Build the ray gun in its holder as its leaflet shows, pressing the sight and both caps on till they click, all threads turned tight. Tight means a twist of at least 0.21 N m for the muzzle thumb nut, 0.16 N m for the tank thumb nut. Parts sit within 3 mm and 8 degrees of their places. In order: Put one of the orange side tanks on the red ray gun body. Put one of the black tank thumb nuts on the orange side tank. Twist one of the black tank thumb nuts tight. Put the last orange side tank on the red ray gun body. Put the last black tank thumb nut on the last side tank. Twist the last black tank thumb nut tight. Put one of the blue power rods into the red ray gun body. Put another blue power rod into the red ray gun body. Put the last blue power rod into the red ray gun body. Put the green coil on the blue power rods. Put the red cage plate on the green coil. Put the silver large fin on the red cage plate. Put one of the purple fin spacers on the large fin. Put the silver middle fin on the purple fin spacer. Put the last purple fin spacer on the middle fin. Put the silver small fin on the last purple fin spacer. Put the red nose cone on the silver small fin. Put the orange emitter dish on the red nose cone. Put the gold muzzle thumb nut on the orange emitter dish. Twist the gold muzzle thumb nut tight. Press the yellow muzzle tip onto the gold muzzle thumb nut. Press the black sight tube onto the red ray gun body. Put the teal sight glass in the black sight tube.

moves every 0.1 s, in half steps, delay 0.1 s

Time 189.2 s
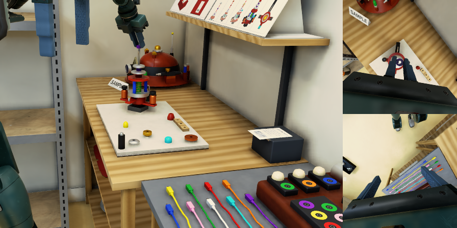C519 R462524404500600501520499598110e418480343 L473562627525587543585501447019e396478590

L500568500
L500538500
L499514498
L500504500500500500510
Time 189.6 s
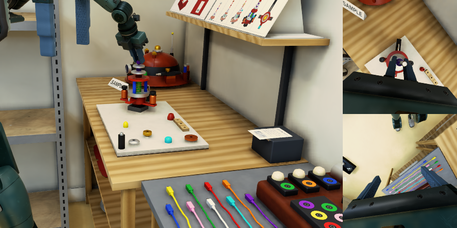C519 R462524404500600501520499598110e418480343 L473575627525587543585501447019e399482591

L500502500500500500509
hold
hold
L499496498
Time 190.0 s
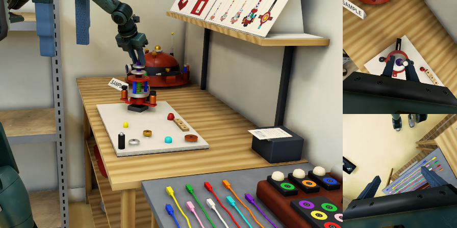C519 R462524404500600501520499598110e418480343 L473575627525587543585501447028e399482591

L496486493
L493474485500500500522
L491468476
L492472465
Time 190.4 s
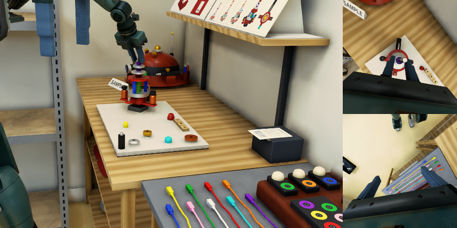C519 R462524404500600501520499598110e418480343 L472571625525587543585501447035e397479590

L497496446
L503522428500498500500
L509540410500496500500e517528512
L510546399e527540514
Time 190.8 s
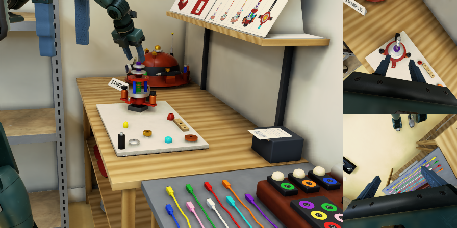C519 R462524404500600501520499598110e418480343 L471572613525587543586501448050e397480591

L510548396500498500500e536546515
L509550394500496500500
L510550393
L510550396500496500500
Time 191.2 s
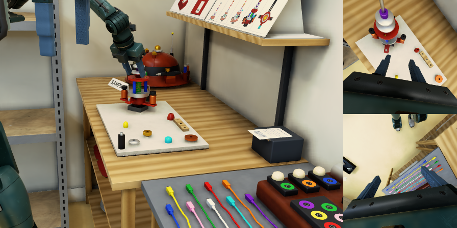C519 R462524404500600501520499598110e418480343 L473582591524586544587501450050e407491593

L510548396
L510548396497498500500
L509548394498496501500
L509550394500496500500
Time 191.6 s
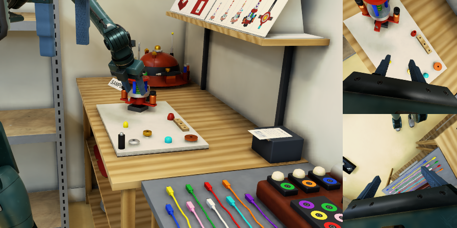C519 R462524404500600501520499598110e418480343 L475592569523587544588501452050e420509592

L510548396
L508546403500498500500
L507540417
L505534434500498500500
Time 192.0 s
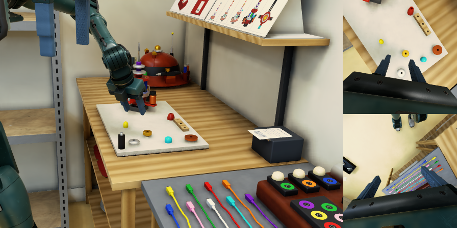C519 R462524404500600501520499598110e418480343 L476602547522587545589501454050e432528584

L504528461500498500500
L502524483
L501514494
hold
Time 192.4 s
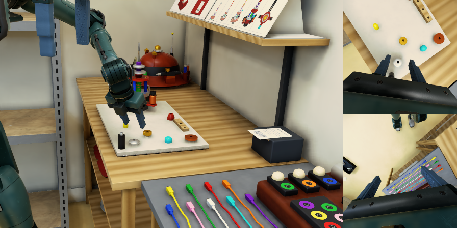C519 R462524404500600501520499598110e418480343 L476608540522586545589501455050e436534579

L500502500
hold
hold
hold
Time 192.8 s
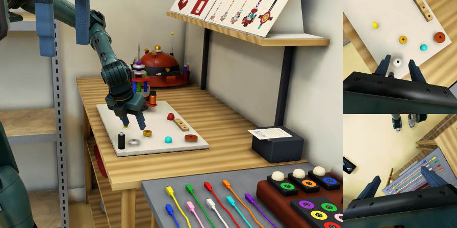C519 R462524404500600501520499598110e418480343 L476608540522586545589501455050e435534579

L500508500
L500520500
L498536501
L500548503e505514491
L501546502
